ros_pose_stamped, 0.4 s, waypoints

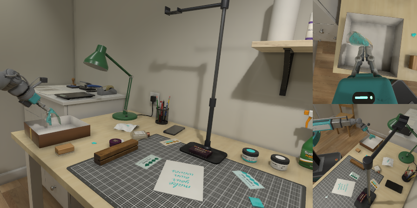R 799 -95 131, 56 -43 -71, -61 -79 0, 2. Camera -86 -504 358, 97 -11 -20, -10 -99 6
pose: {position: {x: 0.7993, y: -0.0953, z: 0.1308}, orientation: {x: 0.874, y: -0.298, z: 0.363, w: 0.124}}
gripper: {position: 0.0015}

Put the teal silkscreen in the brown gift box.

pose: {position: {x: 0.7995, y: -0.0952, z: 0.0873}, orientation: {x: 0.874, y: -0.298, z: 0.363, w: 0.125}}
gripper: {position: 0.0010}
